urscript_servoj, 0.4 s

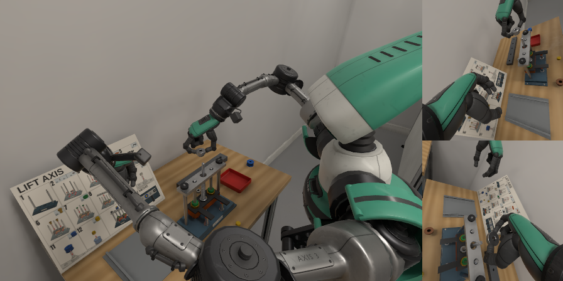R joints 127 52 -100 121 85 -65 46, 473 -82 1048, 1 -1 -100, 89 45 0, 17, tips 17 25 106, 18 69 108, 6 45 62, -10 43 56, -22 41 51. L joints 118 40 -98 68 129 -73 -50, 602 159 1066, 2 -1 -100, -25 97 -1, 40, tips 15 -20 124, 24 -74 125, 7 -75 125, -10 -40 66, -21 -39 59. Torso joints 213. Base. Camera 273 554 1498, 22 -83 -51, -97 -26 1
servoj([2.2249, 0.9091, -1.7381, 2.1175, 1.4757, -1.1424, 0.8085]) # right
rq_move(210) # right
set_thumb([0.017, 0.025, 0.106]) # right
set_index([0.018, 0.069, 0.108]) # right
set_middle([0.006, 0.045, 0.062]) # right
set_ring([-0.010, 0.043, 0.056]) # right
set_little([-0.022, 0.041, 0.051]) # right
servoj([2.0580, 0.7033, -1.7117, 1.1824, 2.2569, -1.2804, -0.8736]) # left
rq_move(150) # left
set_thumb([0.015, -0.020, 0.124]) # left
set_index([0.024, -0.074, 0.125]) # left
set_middle([0.007, -0.075, 0.125]) # left
set_ring([-0.010, -0.040, 0.066]) # left
set_little([-0.021, -0.039, 0.059]) # left
set_torso([0.213])
set_base([0.000, 0.000, 0.0000])

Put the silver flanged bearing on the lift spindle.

servoj([2.2293, 0.9081, -1.7444, 2.1453, 1.4758, -1.1291, 0.8184]) # right
rq_move(250) # right
set_thumb([0.018, 0.034, 0.103]) # right
set_index([0.019, 0.060, 0.104]) # right
servoj([2.0613, 0.7050, -1.7107, 1.1843, 2.2565, -1.2820, -0.8720]) # left
set_torso([0.212])
